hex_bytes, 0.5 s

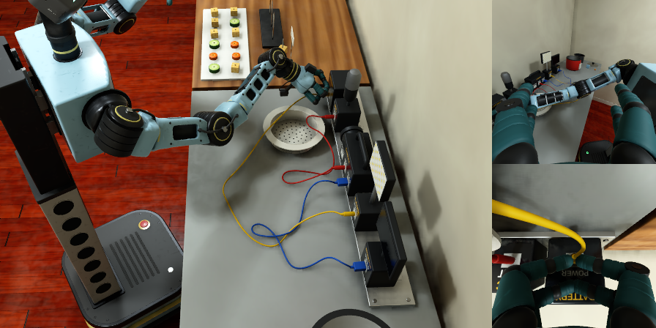R 253 1061 1173, 81 59 3, -3 0 100, 2, tips 19 -8 109, 19 10 109, -19 5 107, -19 -5 107. L -148 742 1221, 36 22 -91, -92 -11 -39, 112, tips 19 66 131, 19 -66 131, -19 -66 131, -19 66 131. Base. Camera 1981, 0 77 64, 100 0 0

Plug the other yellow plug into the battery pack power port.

8007FE7FB800800800A468006478D4800A0993B800A1892F8005EC92F801806800800800800000800800800800800800800800800800800800800800800
